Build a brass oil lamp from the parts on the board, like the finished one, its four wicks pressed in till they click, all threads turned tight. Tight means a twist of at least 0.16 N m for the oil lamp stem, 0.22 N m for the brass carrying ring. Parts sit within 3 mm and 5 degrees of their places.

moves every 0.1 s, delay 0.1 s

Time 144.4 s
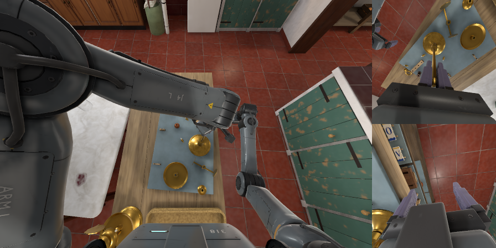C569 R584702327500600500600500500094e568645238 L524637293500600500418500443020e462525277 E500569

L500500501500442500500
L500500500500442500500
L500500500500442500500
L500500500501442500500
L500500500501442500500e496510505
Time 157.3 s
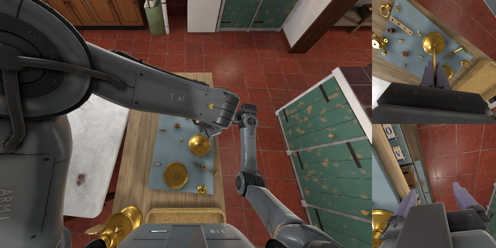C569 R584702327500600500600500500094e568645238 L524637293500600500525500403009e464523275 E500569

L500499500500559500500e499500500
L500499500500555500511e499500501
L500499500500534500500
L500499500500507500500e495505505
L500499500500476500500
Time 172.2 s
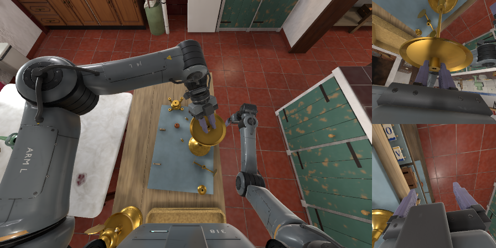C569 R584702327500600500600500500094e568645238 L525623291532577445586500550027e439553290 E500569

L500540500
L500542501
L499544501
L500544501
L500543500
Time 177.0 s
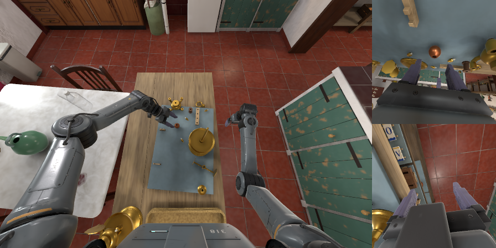C569 R584702327500600500600500500094e568645238 L482693328562577484526500597061e412596280 E500569

L509521496
L512524495
L510521497
L507518499
L506515499
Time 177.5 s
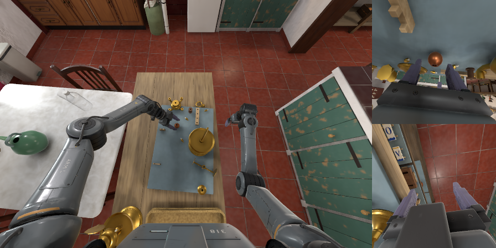C569 R584702327500600500600500500094e568645238 L486702326562576483526500597061e419602280 E500569

L504509498
hold
hold
L500499501500500500460
L501500500500500500460
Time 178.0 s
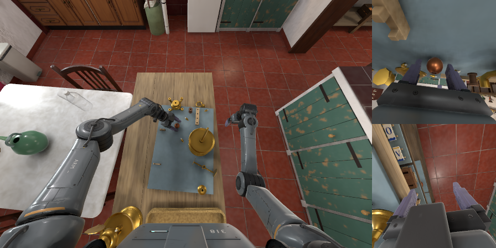C569 R584702327500600500600500500094e568645238 L488706326562577483526500597061e423605279 E500569

L500500500500500500460
L500500500500500500460
L500500500500500500460
hold
hold
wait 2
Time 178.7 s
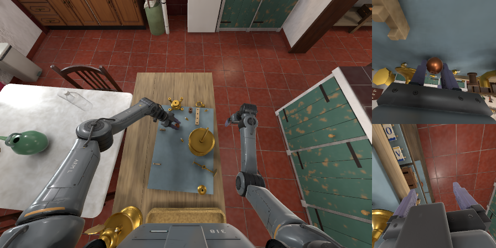C569 R584702327500600500600500500094e568645238 L488706326562577483526500597037e423605280 E500569

hold
L500486500
L501470499
L503459499500499500500
L507455494500498500500e469477499
L513450489500496500500e468477497
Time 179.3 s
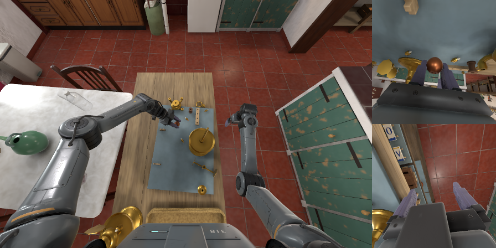C569 R584702327500600500600500500094e568645238 L489693325562577484524500597037e415599280 E500569

L517446486500496499500e472479496
L519444485500496499500
L519444484499495500500
L519444485499495500500
L519445485500496499500
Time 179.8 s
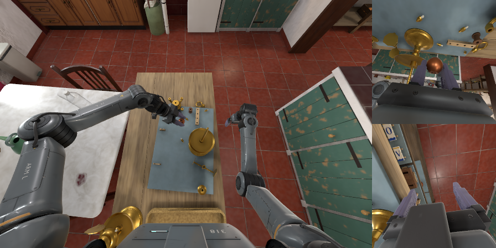C569 R584702327500600500600500500094e568645238 L498663317563577490515500599037e400588278 E500569

L519445485500496499500e493480501
L519445484499495500500e497478503
L519445484499495500500e500478504
L519445485500496500500
L520445484500496500500
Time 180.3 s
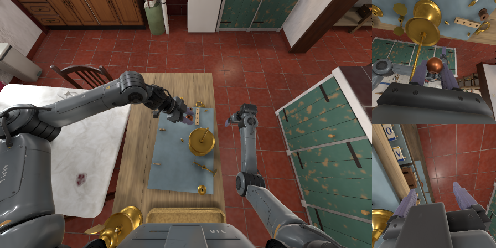C569 R584702327500600500600500500094e568645238 L509633309564577496506500600037e397577278 E500569

L522449482500496500500
L529466476500496499500
L533484471
L528497475
L518504484500499500500
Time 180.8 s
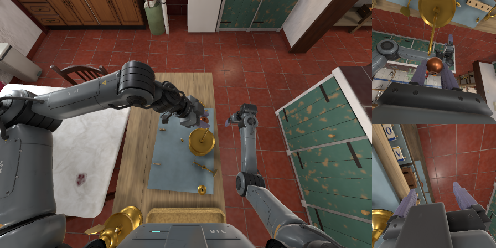C569 R584702327500600500600500500094e568645238 L523614296564576500500500600037e405569283 E500569

L508504493
L503501498
hold
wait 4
L500501501e500498500
L500503500e500500500
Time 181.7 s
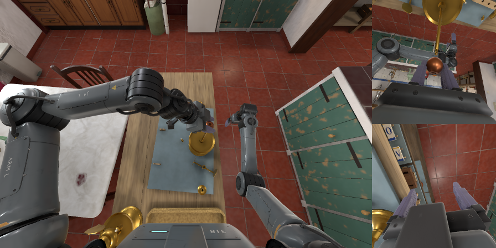C569 R584702327500600500600500500094e568645238 L527616293564577501499500600037e409570285 E500569

L500507500e500503500
L499511500e498505499
L499512500
L500513500
L500521500
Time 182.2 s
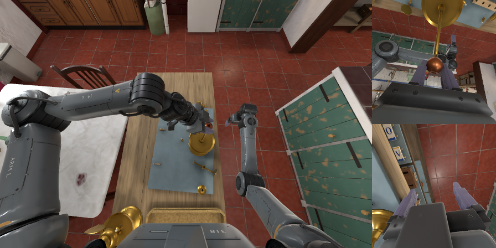C569 R584702327500600500600500500094e568645238 L527620293564577501499500600037e409572285 E500569

L500529500
L500536500
L500538500
L500540500
L499540500e500520495
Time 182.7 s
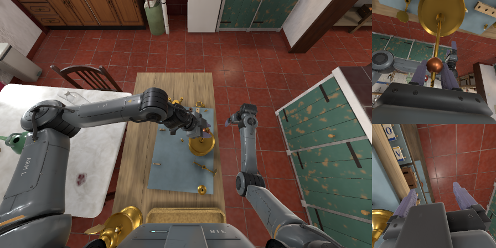C569 R584702327500600500600500500094e568645238 L527637293564577500499500600037e409582283 E500569

L499540500e501519495
L499540500e502519495
L499541500
L500538500
L500531500
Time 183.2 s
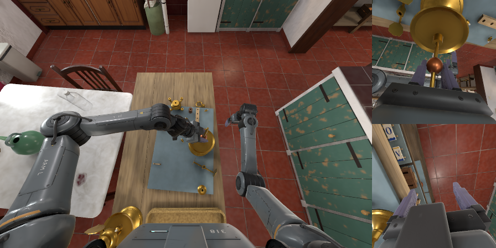C569 R584702327500600500600500500094e568645238 L527659293564577500499500600037e409593280 E500569

L499522500
L500511500
hold
L499500500
hold
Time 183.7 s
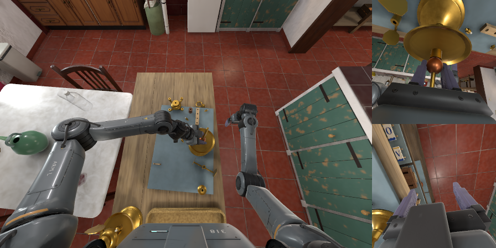C569 R584702327500600500600500500094e568645238 L527670293565576501499500600037e410599278 E500569

L500500500499500500515
hold
hold
hold
hold
L500500500
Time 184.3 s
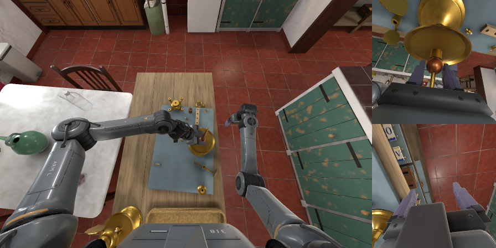C569 R584702327500600500600500500094e568645238 L527670293565576500499501600051e410599278 E500569

hold
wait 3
L492488500
L482476501501500500520
L473468509501497500500e474477497
L469467517500492500500
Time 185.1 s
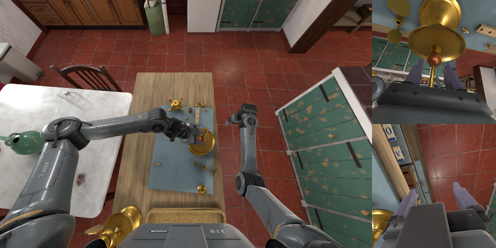C569 R584702327500600500600500500094e568645238 L522663294565576501499500600052e406596278 E500569

L470476534501484499500
L473488548501478498500
L475495553501475497500
L475499554502474497500
L474506553503474498500e494505494
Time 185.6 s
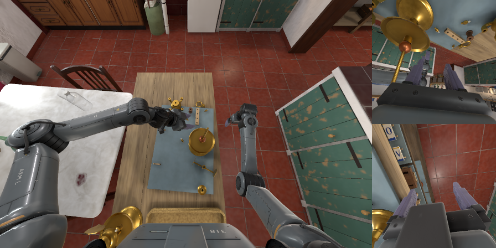C569 R584702327500600500600500500094e568645238 L506654316562574526463499593052e394590273 E500569

L475514550502474498500e499508496
L476522547502474498500e503514496
L476529545502474498500e507519497
L477534543502474498500e512522498
L478536542502474497500e517523500
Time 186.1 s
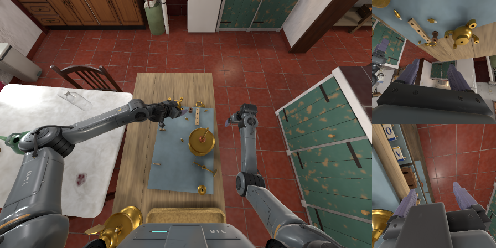C569 R584702327500600500600500500094e568645238 L492664343545571555423498564072e394596271 E500569

L478536539503475498500e520522501
L479534535502476498500e523521502
L485525526502482499500
L491517518501488499500
L496509509
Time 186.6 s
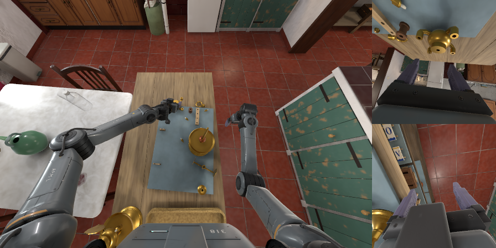C569 R584702327500600500600500500094e568645238 L482681361521567571404500529072e404607271 E500569

hold
L500500500
hold
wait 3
L501510505
L503520510501499500500
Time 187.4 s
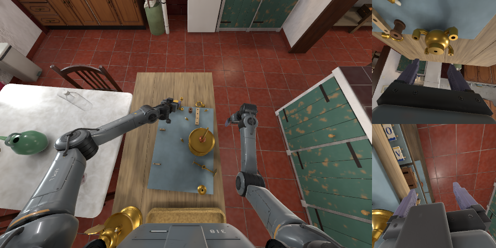C569 R584702327500600500600500500094e568645238 L481682362520567571403500526072e406609271 E500569

L504523510
L504520510500500500500
L502517510
L502514508
L501508503
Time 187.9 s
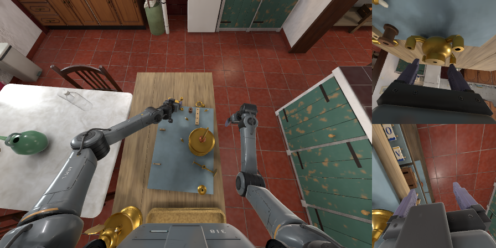C569 R584702327500600500600500500094e568645238 L483693368519567572403500526072e416613272 E500569

hold
L500500500
L500500500500500500460
L500500500500500500460
L500500500500500500460
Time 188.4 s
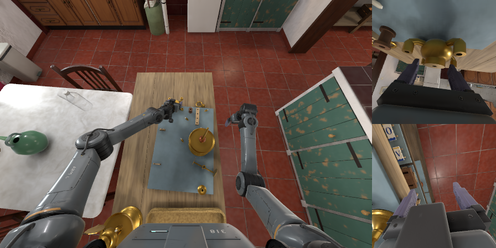C569 R584702327500600500600500500094e568645238 L483695369519567572403500526072e418614272 E500569

hold
L500500500500500500460
L500500500500500500460
L500500500500500500490
L500500500500500500490
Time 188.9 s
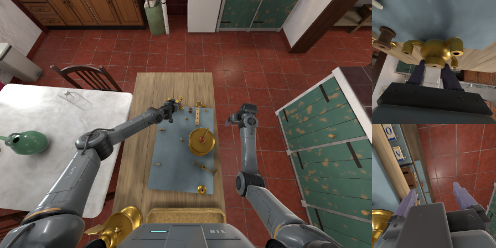C569 R584702327500600500600500500094e568645238 L483695369519567572403500526044e418614272 E500569

L500500500500500500490
L500500500500500500490
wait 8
L500485500e493491504
L502470498500502500500e484484505
L506456495501507500500
L510451487501513500500
L516447478501519499500
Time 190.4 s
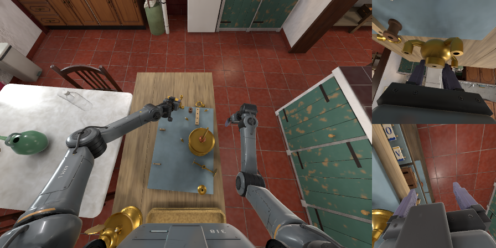C569 R584702327500600500600500500094e568645238 L484685367522567571405500530044e412609274 E500569

L520445472501525499500e470472500
L522444470501527500500e474467502
L522443469501527500500
L522444467500528499500
L521444467500528499500
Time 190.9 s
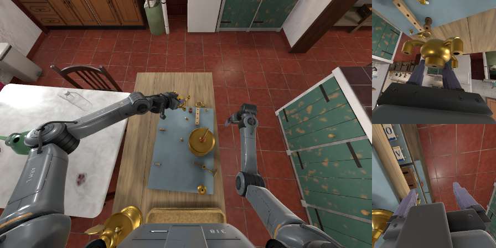C569 R584702327500600500600500500094e568645238 L494657352550567554427500568044e397594274 E500569

L521444467501528500500e493470505
L521444466501527499500e496468506
L520444465501527499500
L519444465501528499500
L520445465501528500500
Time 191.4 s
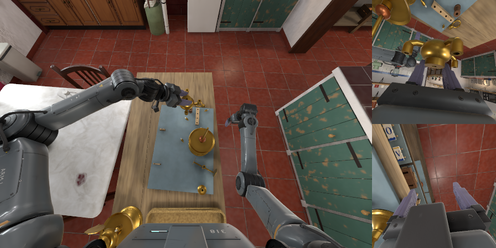C569 R584702327500600500600500500094e568645238 L505629333571567522469500595044e393578276 E500569

L521448463501527500500
L524456457500524499500
L526466451500519499500e513482508
L528481448500513499500e511490506
L527494451500508499500
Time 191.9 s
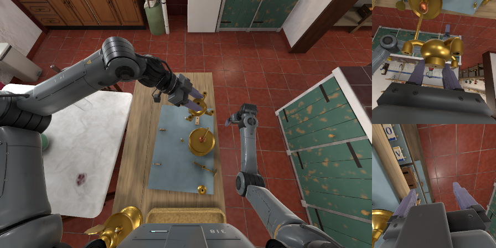C569 R584702327500600500600500500094e568645238 L517605310573567489515500599044e400566281 E500569

L521501463500504499500
L513501476
L506501489
hold
hold
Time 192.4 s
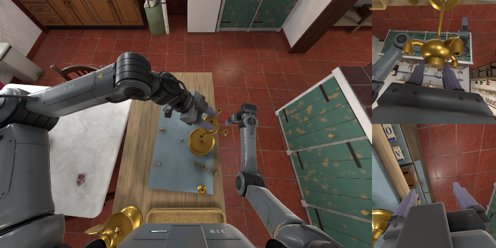C569 R584702327500600500600500500094e568645238 L526605293573567484522500598044e404567283 E500569

hold
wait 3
L499500500
L499503500
L499507500
L500509500
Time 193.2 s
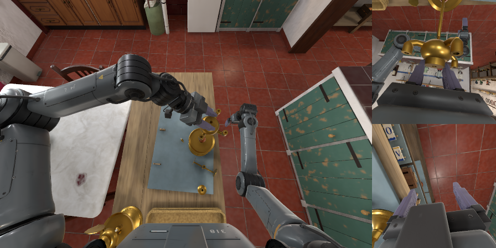C569 R584702327500600500600500500094e568645238 L526607293573567484522500598044e404568283 E500569

L500511501
L500513501
L500521500
L500529500
L499536500e499516498
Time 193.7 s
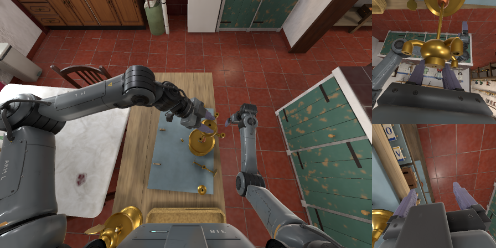C569 R584702327500600500600500500094e568645238 L526616293573567484522500598044e404572283 E500569

L499538500e500516498
L499539501
L500539500
L500539500
L499537500
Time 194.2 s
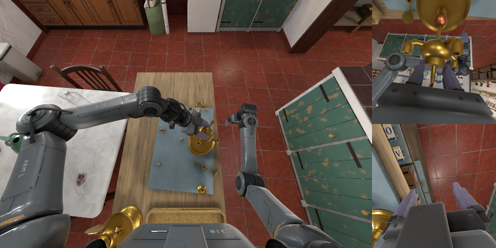C569 R584702327500600500600500500094e568645238 L526638293573567484522500598044e404583281 E500569

L500530500
L500521500
L500509501
hold
L499500500
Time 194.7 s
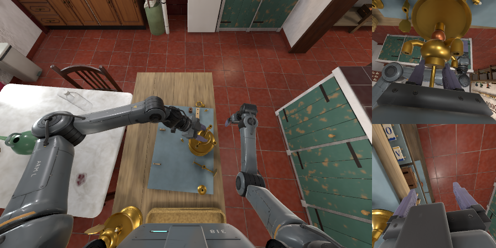C569 R584702327500600500600500500094e568645238 L526650293573567484522500598044e406590280 E500569

hold
L500501500500500501518
hold
hold
hold
hold
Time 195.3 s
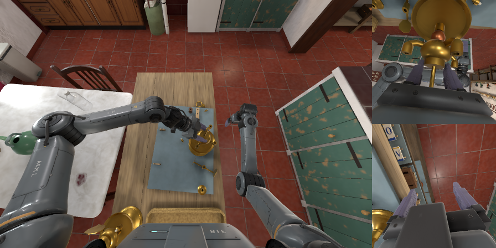C569 R584702327500600500600500500094e568645238 L526650293572567484522500598056e406590280 E500569

hold
hold
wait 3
L490489502
L478478505500501500473e481483496
L466479511500504500500e477479494
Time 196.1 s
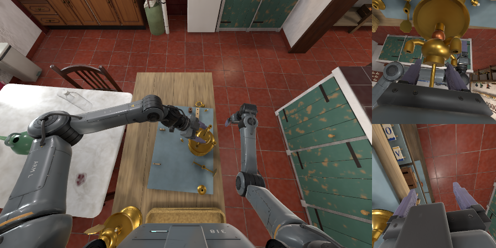C569 R584702327500600500600500500094e568645238 L523647293572567484522500598062e404589280 E500569

L459490514500509500500e479481493
L461514515501515500500
L467537515501520501500
L476551511500522501500
L482556507500522501500
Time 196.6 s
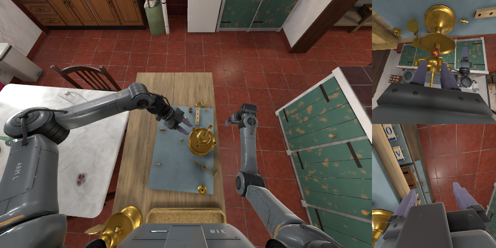C569 R584702327500600500600500500094e568645238 L504654301566568467546499589035e399582279 E500569

L484559505501522502500
L484559505502522502500
L485557506501521501500
L486552506501519501500
L489540505502514501500
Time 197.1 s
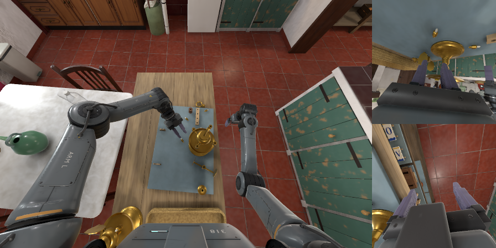C569 R584702327500600500600500500094e568645238 L495685304546569444578500563035e428588287 E500569

L492526504502509501500e534513496
L495513502501505501500e517506497
L499504501e505501499
L500501501
hold
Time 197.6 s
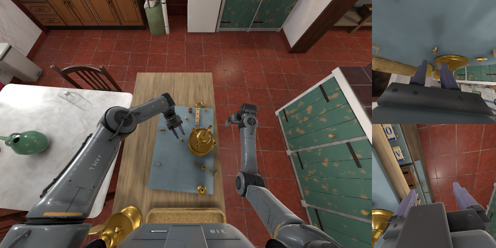C569 R584702327500600500600500500094e568645238 L492695305538570439585500553035e446594286 E500569

hold
hold
hold
L502509496
L504519492500501500500
L506522490
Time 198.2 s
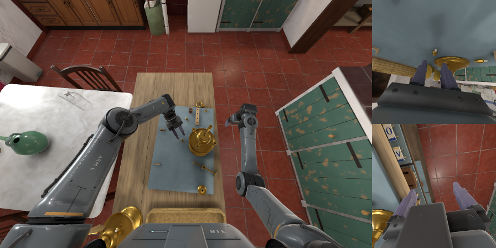C569 R584702327500600500600500500094e568645238 L493698304538570440585500553035e446595285 E500569

L506519492
L503517494
L502514495
L502508497
hold
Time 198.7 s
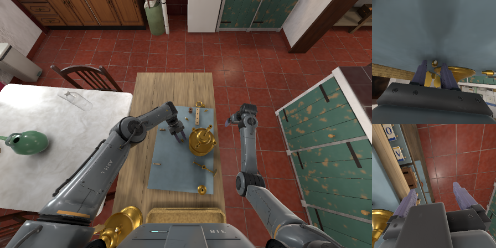C569 R584702327500600500600500500094e568645238 L495707300537570439585500552035e451603281 E500569

hold
L500500501500500500465
L500500500
hold
hold
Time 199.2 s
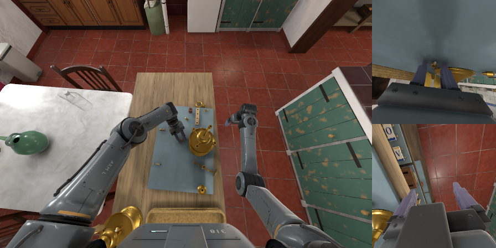C569 R584702327500600500600500500094e568645238 L495707300537570439585500552027e452604281 E500569

hold
hold
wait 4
L500486500
L497471501
L485464507
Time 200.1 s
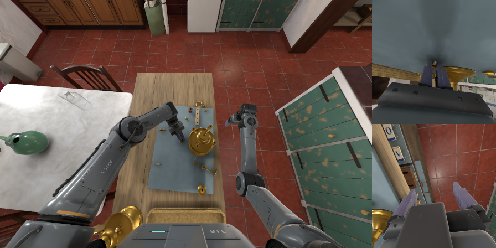C569 R584702327500600500600500500094e568645238 L495705300538570439585500552013e450602282 E500569

L473465510500501500500
L463467512502503498500
L461469513505506496500
L476474507510511494500
L496480499515516491500
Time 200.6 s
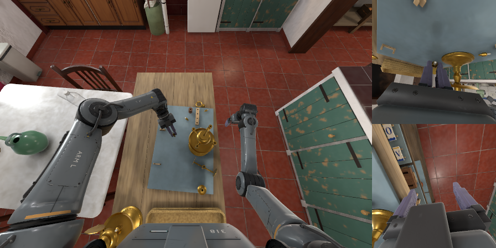C569 R584702327500600500600500500094e568645238 L480687305537572441587495548013e432584288 E500569

L508484495517518489500
L511484495517518489500
L511484495517518489500
L511484495517518489500
L511484495517518489500e482486496
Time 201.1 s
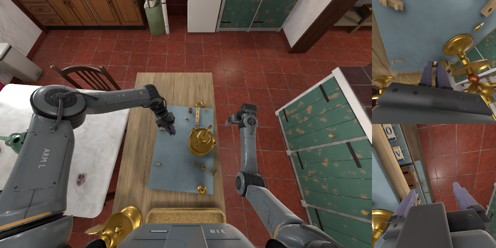C569 R584702327500600500600500500094e568645238 L482677304534582453594468512013e420570288 E500569

L511484495517518489500e483487495
L510485494517518489500e483487495
L511484495518518489500
L512484495517518489500
L512483495517518489500
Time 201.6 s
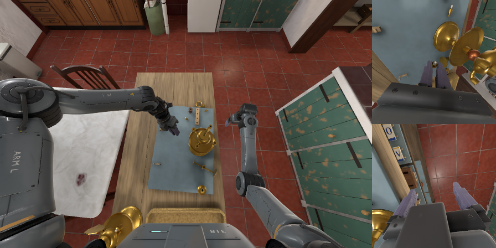C569 R584702327500600500600500500094e568645238 L488668301538587470582453467013e411562286 E500569

L511483495517518489500
L511483494517518489500
L512483494517518489500
L512483494517518489500
L512483494517518489500e485501493
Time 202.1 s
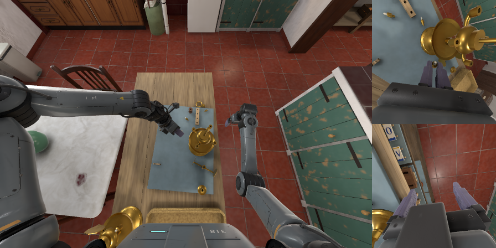C569 R584702327500600500600500500094e568645238 L495659298548586484553456428013e404556282 E500569

L512482494518518489500e484503492
L512482494518517489500
L512482493517518489500
L513482493517518489500
L515485490517517489500
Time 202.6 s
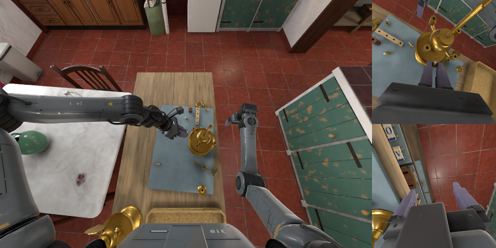C569 R584702327500600500600500500094e568645238 L502649294561579493517478404013e397555279 E500569

L521493479514515491500
L525502469510511494500
L522506472505506496500
L514507480e512505507
L506505490500500500500e506502504
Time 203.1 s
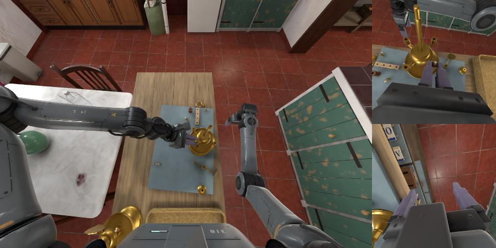C569 R584702327500600500600500500094e568645238 L513646283570571494492500400013e398558280 E500569

Le501502501
hold
hold
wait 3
L500501501
L500503501
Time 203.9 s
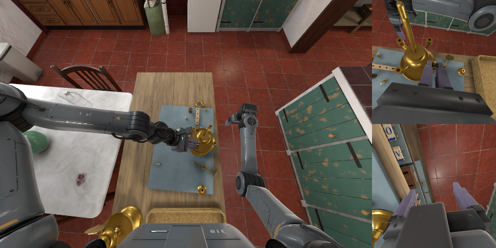C569 R584702327500600500600500500094e568645238 L514647280570571494492500400013e400559281 E500569

L500505500
L500505500
L500505500
L500505500
hold
